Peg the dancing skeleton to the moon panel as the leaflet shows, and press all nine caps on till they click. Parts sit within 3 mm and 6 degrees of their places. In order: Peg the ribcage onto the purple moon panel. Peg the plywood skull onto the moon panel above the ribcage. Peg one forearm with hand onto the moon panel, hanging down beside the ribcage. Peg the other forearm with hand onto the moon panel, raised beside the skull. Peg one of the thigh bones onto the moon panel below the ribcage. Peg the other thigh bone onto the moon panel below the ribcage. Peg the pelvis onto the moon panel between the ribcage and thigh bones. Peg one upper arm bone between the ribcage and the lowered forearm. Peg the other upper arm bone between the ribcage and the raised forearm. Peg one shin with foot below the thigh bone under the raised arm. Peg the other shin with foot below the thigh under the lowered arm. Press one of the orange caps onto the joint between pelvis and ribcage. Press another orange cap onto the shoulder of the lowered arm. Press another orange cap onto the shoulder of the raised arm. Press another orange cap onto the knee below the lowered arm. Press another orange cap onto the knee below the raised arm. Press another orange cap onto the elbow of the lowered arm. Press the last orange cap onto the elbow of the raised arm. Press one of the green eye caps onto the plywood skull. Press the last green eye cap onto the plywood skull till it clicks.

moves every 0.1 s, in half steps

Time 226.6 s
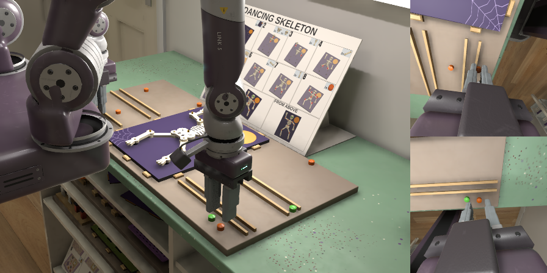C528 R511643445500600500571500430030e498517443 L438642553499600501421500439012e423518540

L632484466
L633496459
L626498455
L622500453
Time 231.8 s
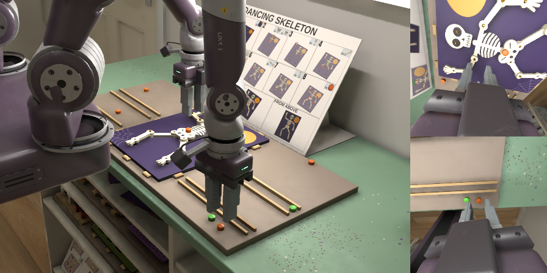C528 R512643445500600500571500430030e498517443 L496640553500600499428499431029e451533536

L510500622501482499500
L509498609501484499500
L507498593503486500500
L505500571503490500500
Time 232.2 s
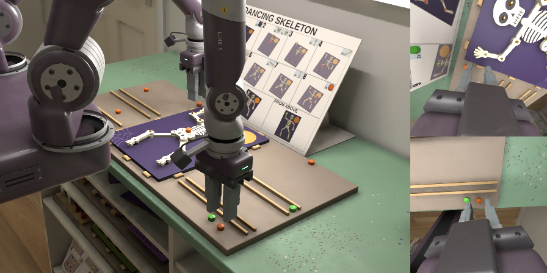C528 R512643445500600500571500430030e498517443 L498640577500600499436500423029e451540549

L502500551501494499500
L501498530501496499500
L501498513
hold
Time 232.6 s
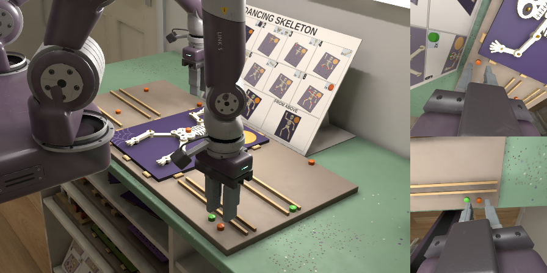C528 R511643445500600500571500430030e498517443 L499640584500600500439500421029e451543553

L499498501
hold
hold
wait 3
L499508499500500500496
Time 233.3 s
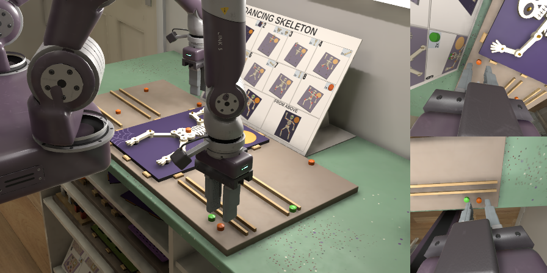C528 R511643445500600500571500430030e498517443 L499640584500600500439500421029e451543553

L499518499
L499528499
L499534499
L500530500
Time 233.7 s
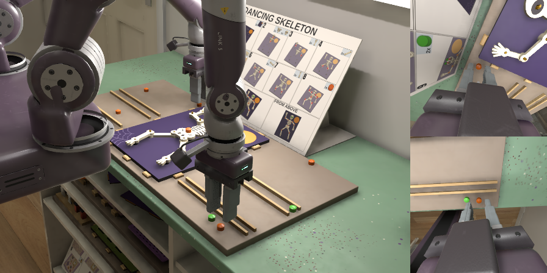C528 R512643445500600500571500430030e498517443 L499646584500600500439500421025e452547553

L497524500
L497514500
L497506500500500500474
hold
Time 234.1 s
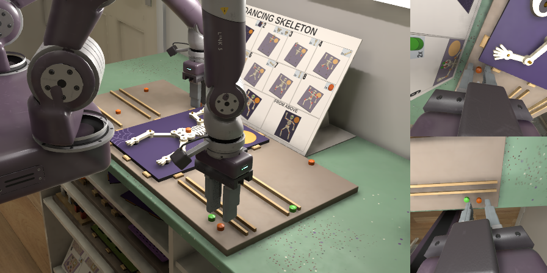C528 R511643445500600500571500430030e498517443 L499649584500600500439500421013e453550554

hold
hold
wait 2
L499484496
L500468489
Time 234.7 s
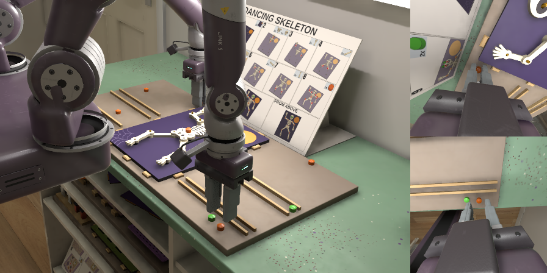C528 R512643445500600500571500430030e498517443 L499647584500600500439500421012e453549554

L507456465
L514456434
L521466404
L525482389
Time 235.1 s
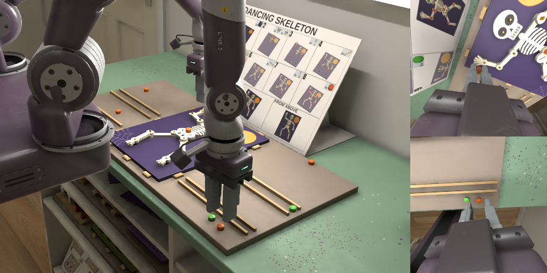C528 R511643445500600500571500430030e498517443 L503640568500600501439501421012e453541545

L528492383
L527498382
L524498393
L519500408
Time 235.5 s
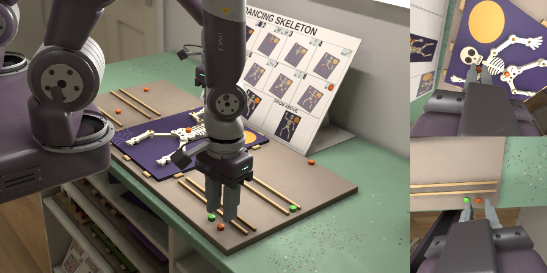C528 R512643445500600500571500430030e498517443 L509639545500600500439500421012e457538532

L515506429
L510510451
L506508472
L502504487
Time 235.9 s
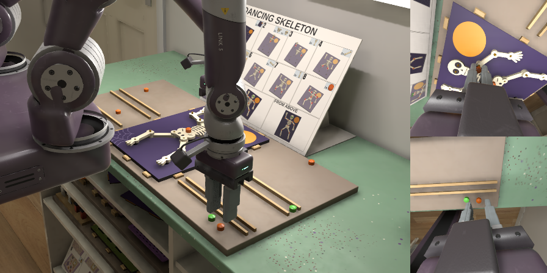C528 R512643445500600500571500430030e498517443 L512641535500600500439500421012e459539526

hold
hold
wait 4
L497500500
L497502500
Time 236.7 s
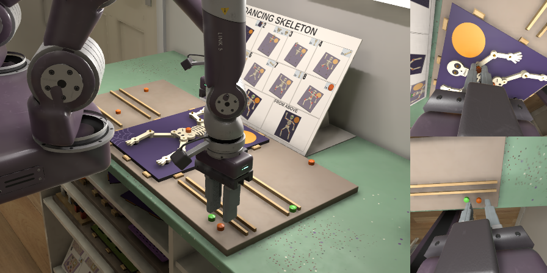C528 R512643445500600500571500430030e498517443 L512641535500600500439500421012e459540526

L497506500
L497508500
L497510500
L497514500
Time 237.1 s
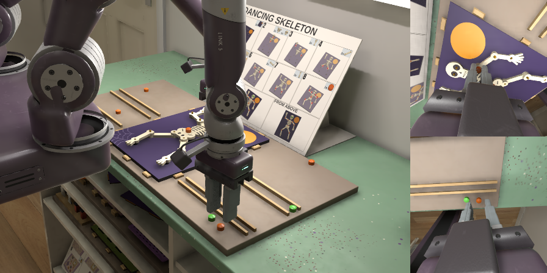C528 R512643445500600500571500430030e498517443 L512644535500600500439500421012e460541526

L497516500
L497518500
hold
hold
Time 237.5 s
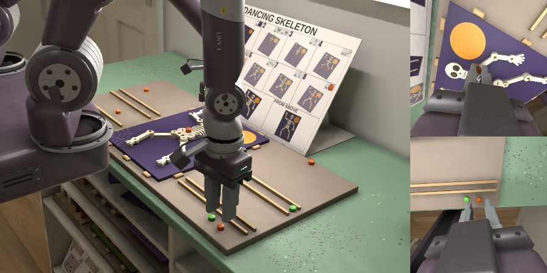C528 R511643445500600500571500430030e498517443 L512644535500600500439500421012e460542526

hold
L497508500
L497502500500498500510
L497500500500498500509
L497498500500500500500
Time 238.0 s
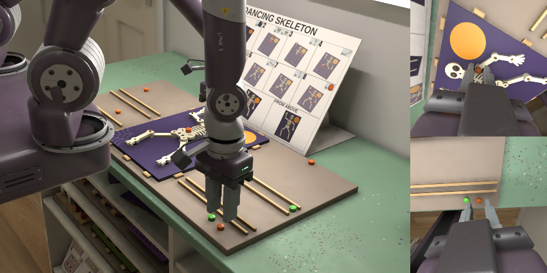C528 R512643445500600500571500430030e498517443 L512645535500600500439500420021e460542526

L497496500
L496494501
L493486504
L484476510500500500508
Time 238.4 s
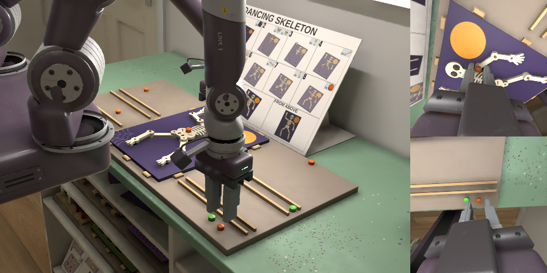C528 R512643445500600500571500430030e498517443 L511643535500600500439500421021e459541526

L460476525
L433484543
L409490558
L395496567
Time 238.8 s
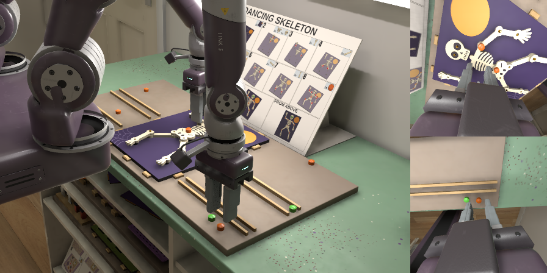C528 R512643445500600500571500430030e498517443 L499640544500600500439500421029e452532531

L386500569
L379502568
L373504565
L371504562
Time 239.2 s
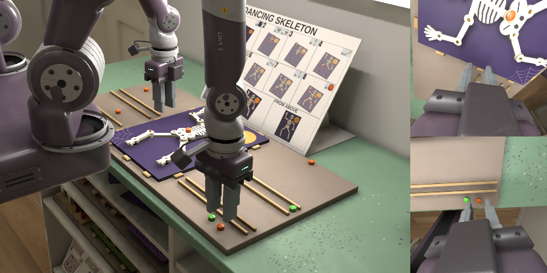C528 R512643445500600500571500430030e498517443 L474641558501600500439500421029e440525540

L373504554
L385504542
L408504529
L430502518
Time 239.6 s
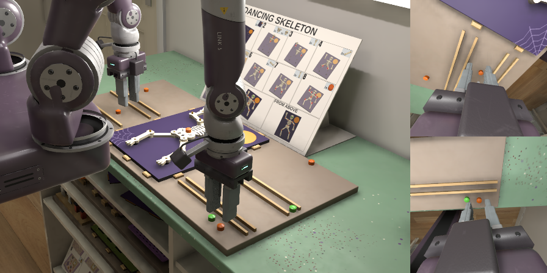C528 R511643445500600500571500430030e498517443 L451642567501600500439500421029e428522547

L457500511
L479500504
L493500501500500500500
hold
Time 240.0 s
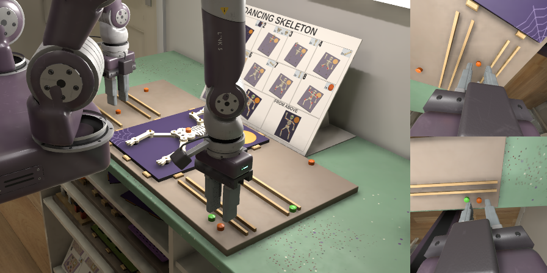C528 R511643445500600500571500430030e498517443 L445642569500600500439500421029e425521548

hold
L497498500
hold
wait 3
L499510499500500500496
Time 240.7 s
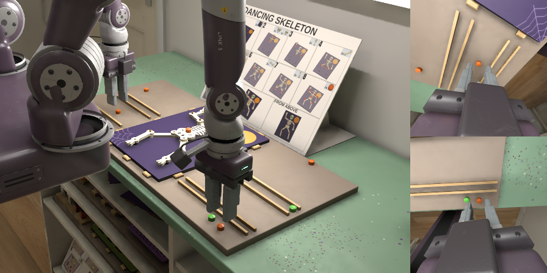C528 R511643445500600500571500430030e498517443 L445642569500600500439500421029e425521549

L499524499
L497530500
L499530501
L499522499
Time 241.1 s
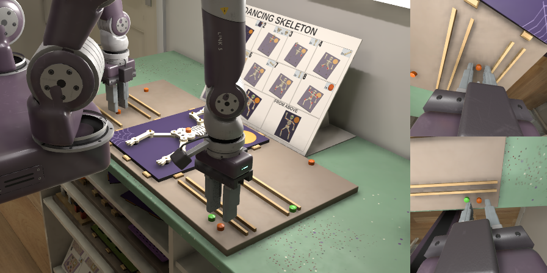C528 R511643445500600500571500430030e498517443 L445648569500600500439500421025e428526551

L499510499501500499474
hold
L497502500500500500500
hold
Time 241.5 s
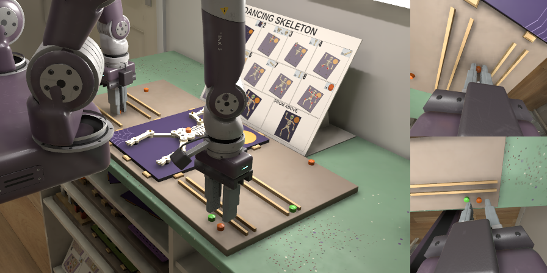C528 R511643445500600500571500430030e498517443 L445649569500600500439501421012e428527552

hold
hold
L501484499
L514466497
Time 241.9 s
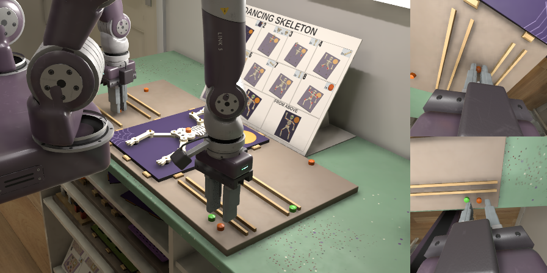C528 R511643445500600500571500430030e498517443 L446647569500600500439500421012e428526551

L548454489
L585456478
L615470469
L629484460
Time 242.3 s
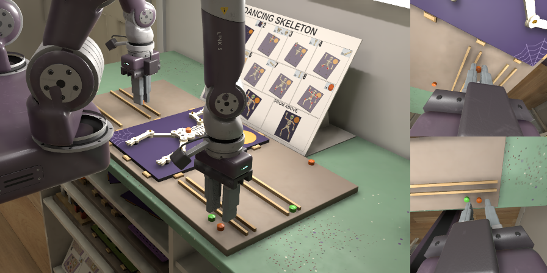C528 R511643445500600500571500430030e498517443 L462640565499600501439500421012e434523544

L632494455
L625498451
L609500452
L595500457
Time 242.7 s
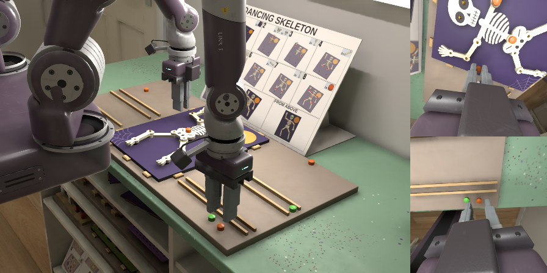C528 R512643445500600500571500430030e498517443 L490639554499600500439500421012e447529537

L573504465
L551508475
L528508486
L511504494
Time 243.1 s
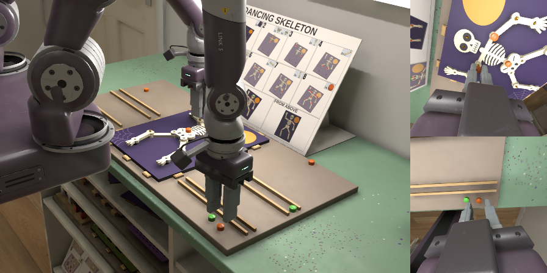C528 R512643445500600500571500430030e498517443 L500641550500600500439500421012e453535534

L503500497
L499500499
hold
hold
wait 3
